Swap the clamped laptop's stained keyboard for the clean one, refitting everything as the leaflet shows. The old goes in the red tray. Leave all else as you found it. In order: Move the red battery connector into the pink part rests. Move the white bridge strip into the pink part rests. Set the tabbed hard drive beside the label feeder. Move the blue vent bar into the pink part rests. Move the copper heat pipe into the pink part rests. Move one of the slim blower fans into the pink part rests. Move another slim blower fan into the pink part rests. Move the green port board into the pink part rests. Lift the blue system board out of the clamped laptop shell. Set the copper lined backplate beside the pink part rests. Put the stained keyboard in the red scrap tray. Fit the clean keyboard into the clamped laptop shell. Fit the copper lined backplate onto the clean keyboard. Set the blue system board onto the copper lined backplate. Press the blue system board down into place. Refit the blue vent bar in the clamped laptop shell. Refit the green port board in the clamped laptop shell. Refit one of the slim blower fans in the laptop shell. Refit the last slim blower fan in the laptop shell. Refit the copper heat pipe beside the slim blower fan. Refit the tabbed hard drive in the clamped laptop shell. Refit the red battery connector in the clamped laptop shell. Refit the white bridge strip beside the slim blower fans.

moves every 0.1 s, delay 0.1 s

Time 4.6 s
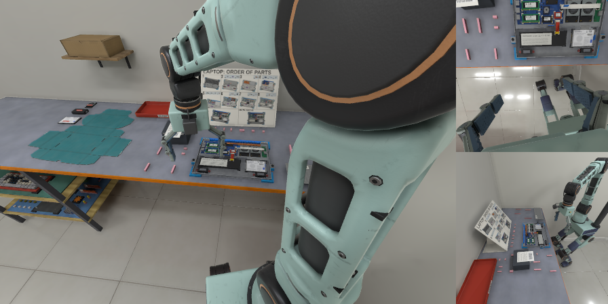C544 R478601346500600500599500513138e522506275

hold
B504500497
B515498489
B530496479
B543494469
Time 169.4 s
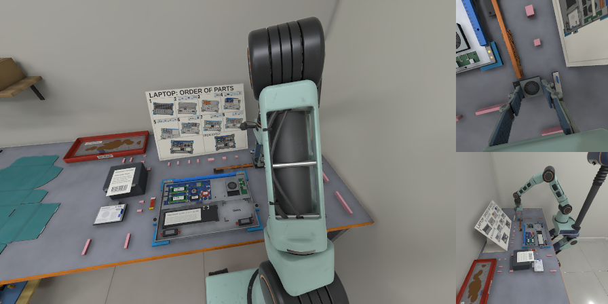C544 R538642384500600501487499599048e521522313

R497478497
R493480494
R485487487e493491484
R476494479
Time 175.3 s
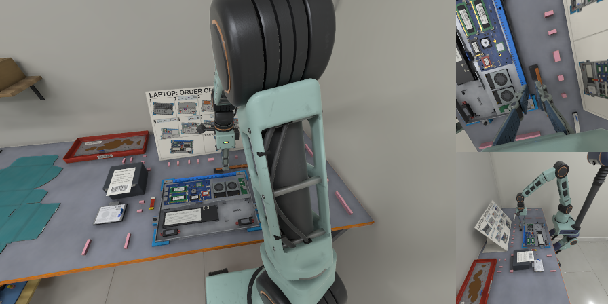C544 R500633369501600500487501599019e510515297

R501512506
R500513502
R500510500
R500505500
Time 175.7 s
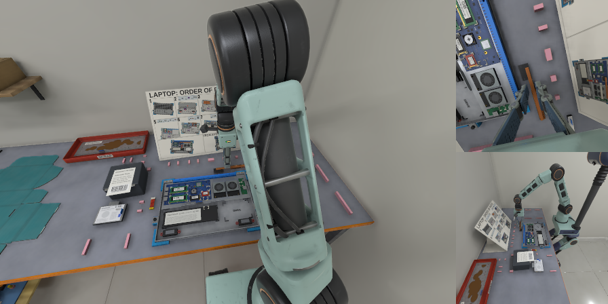C544 R502638374501600500487500599019e509518302

hold
hold
R500502500
R500504500
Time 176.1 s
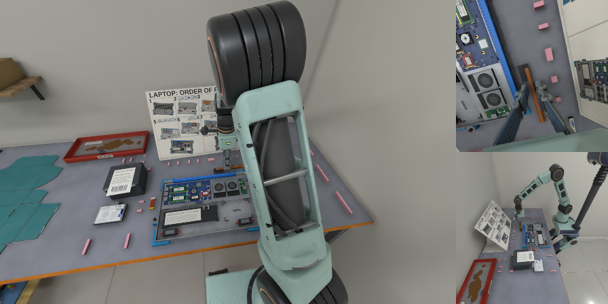C544 R502639374501600500487500599019e508518303

R501507499501499500500
R501508499
R500507500
hold
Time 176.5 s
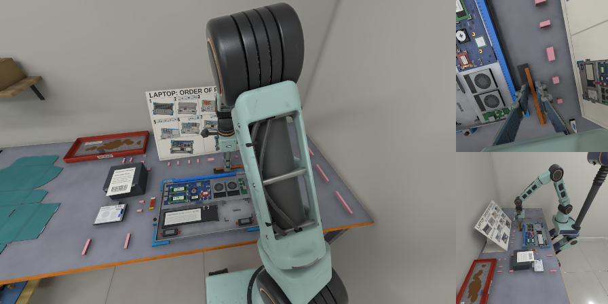C544 R502642374501600501486499599019e508519303

R500502500
R500501500500500500481
hold
hold
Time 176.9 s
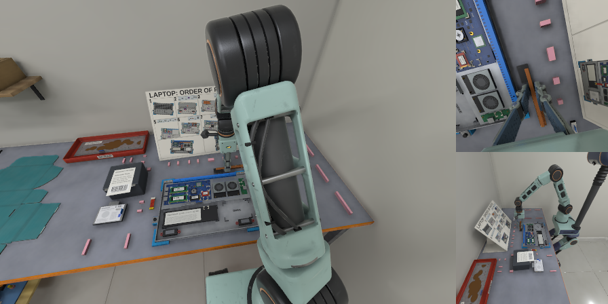C544 R502643374501600501486499599009e508519304

hold
hold
hold
R500497500
R500493500
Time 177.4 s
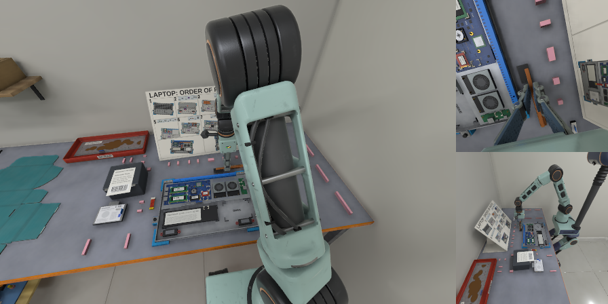C544 R502643374501600501486499599008e508519304

R500486500
R500481500e500495490
R498480498
R493484493
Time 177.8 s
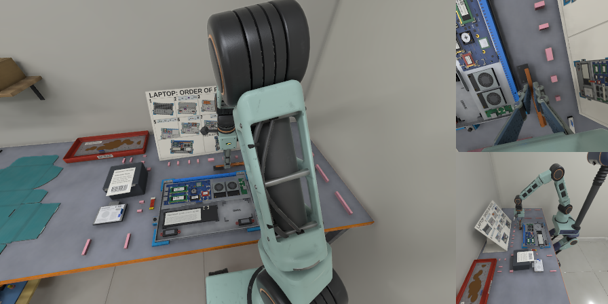C544 R502637374500600501486499599008e508517301

R486491484
R478497475
R471500469
R468500467499500500500
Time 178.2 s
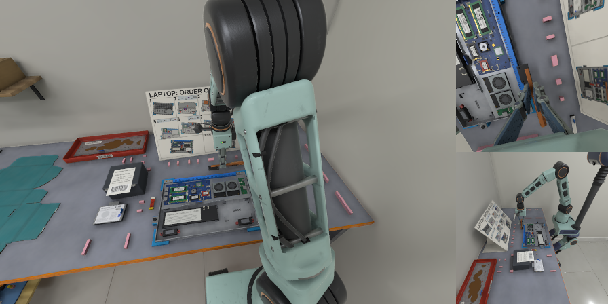C544 R496633367501600501486499599008e509514295

R472501471
R479504477
R488508487
R495510495
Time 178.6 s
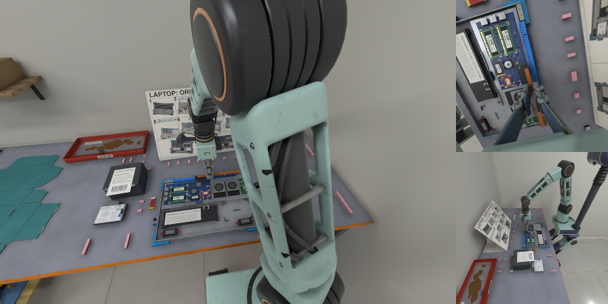C544 R483634354501600501486499599008e507512288

R499508499
R500505499
hold
hold
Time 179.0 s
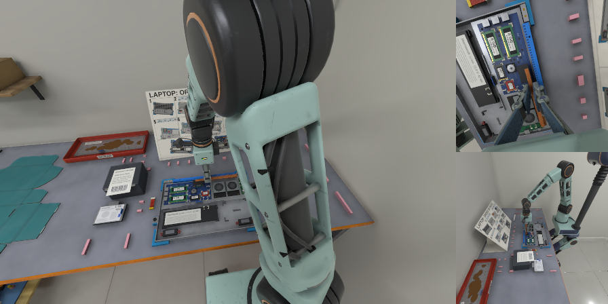C544 R483637354500600500486500599008e506513289

hold
R500501501
R500502501
R500504501
R500506500
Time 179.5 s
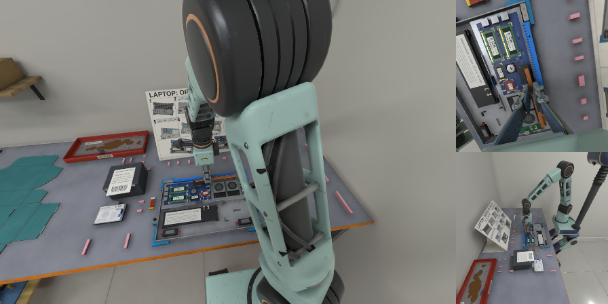C544 R483638354500600501486500599008e506513289

R500505500
R500503500
hold
hold
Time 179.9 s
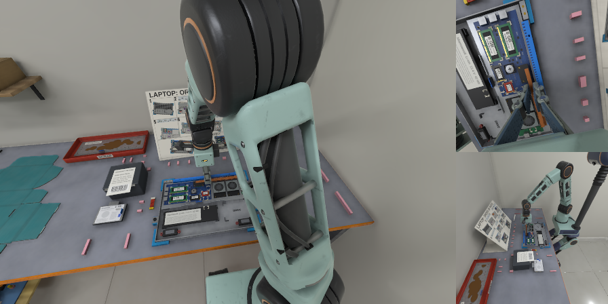C544 R483640354500600501486499599008e505513291

R500502500500500500510
R500502500500500500506
hold
hold
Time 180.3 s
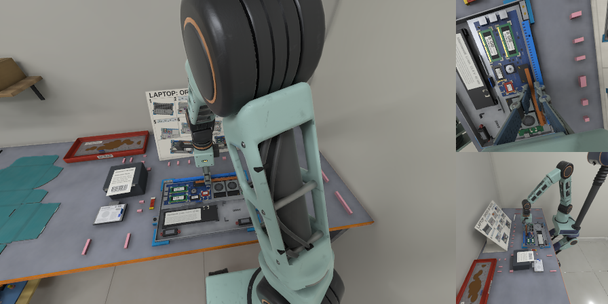C544 R483639354500600501486499599013e505513290

R500500500
R500497500
R497496500500500500486
R494496499
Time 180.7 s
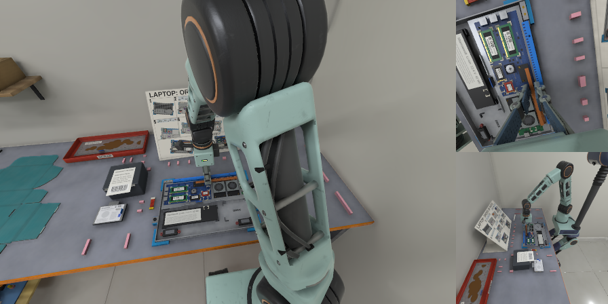C544 R483639354500600501486499599012e506513290

R487498498
R480500497
R479502497
R485503498499501500500
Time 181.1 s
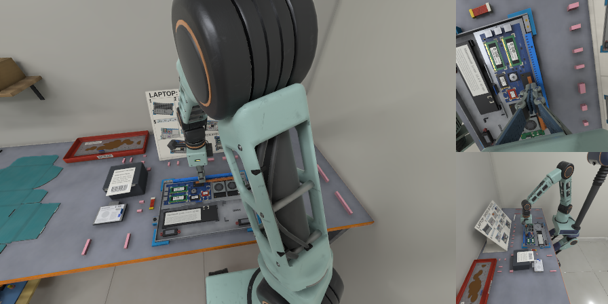C544 R475638353501600501486499599000e503514290

R493505499
R497508499
R499510499
R500515499
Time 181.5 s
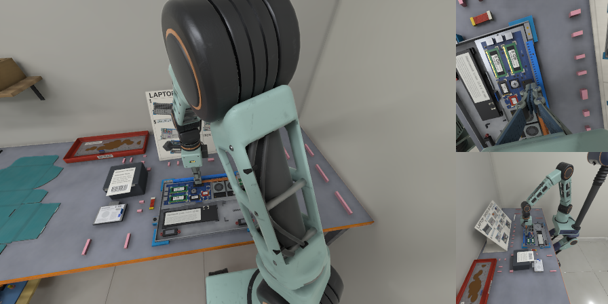C544 R473640353500600500487500599000e501515291

R500517499
R499518499e491505505
hold
hold
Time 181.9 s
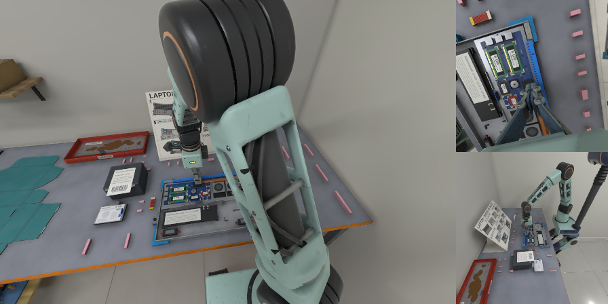C544 R473640354500600501487499599000e500515292

hold
R499515499
R499511499499500500508
R499501499
R499490499500500500510
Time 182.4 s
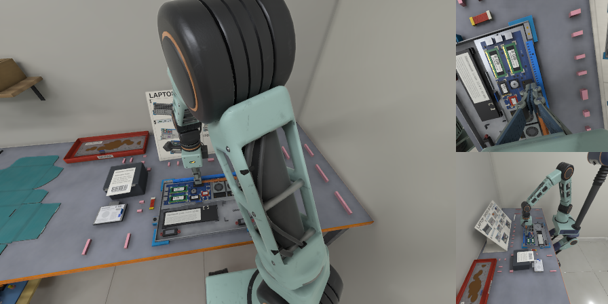C544 R473640353500600500487500599000e501515291

R497479497500502500505
R495473496500504500500
R489480491500509500500
R483489486500514500500
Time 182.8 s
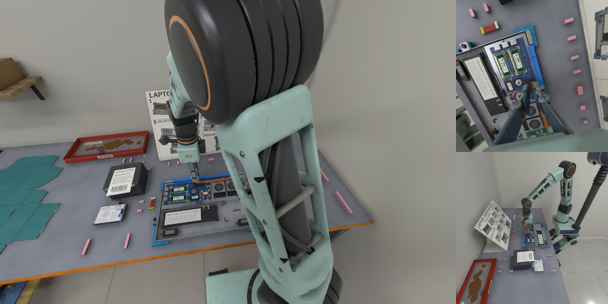C544 R470631351500600500494500600011e504512286

R479496483500517500500
R478499482500518500500
R477500481500519500500
R477500481500520500500
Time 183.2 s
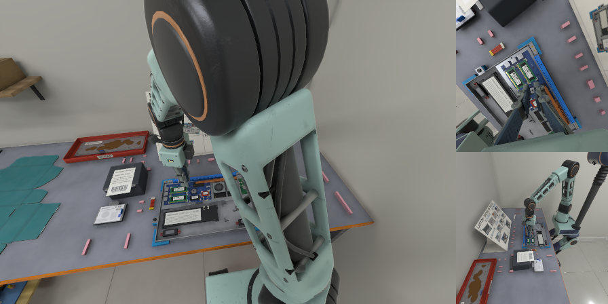C544 R462630344500600501517499599011e503512282

R477501481499520500500
R477501481499519500500
R476501481500519500500
R476500481500519501500e489502489
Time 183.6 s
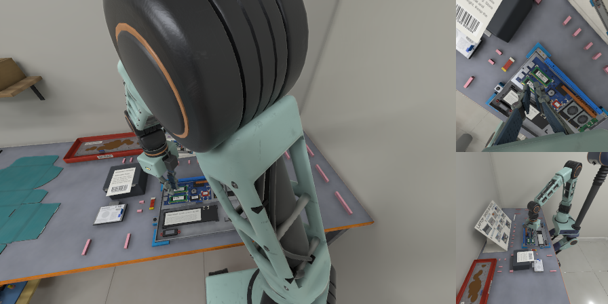C544 R451630335501600500548499588011e498512278

R477500481500519501500
R477500481500519500500
R476501482500519500500
R475501484500519501500
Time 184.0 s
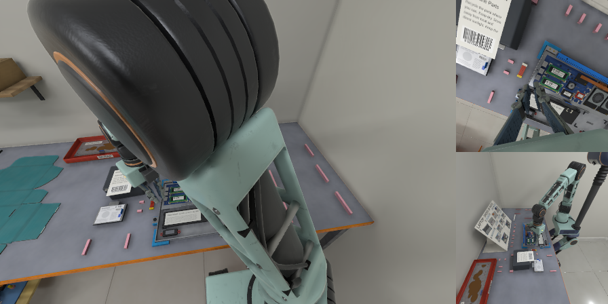C544 R442630328501600501569499573011e494513275

R474500488500519501500
R471500491500520501500
R469501495500519501500
R468501497500519501500
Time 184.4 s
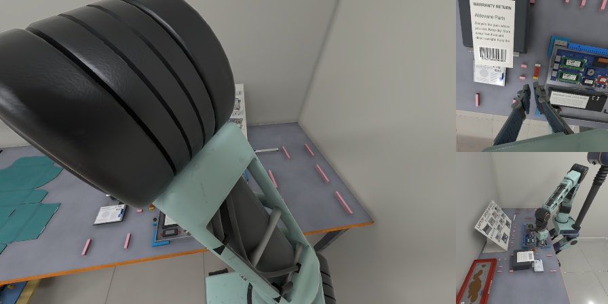C544 R430630323500600501587500550011e488516272

R467500498500519501500
R468501497500519501500
R472504498500517501500
R476507499500514501500
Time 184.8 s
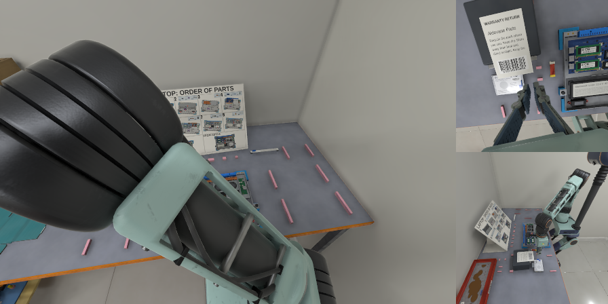C544 R416630322499600501597500524011e479522271

R485511500500509501500
R493513499500504501500
R498510499
R500505500
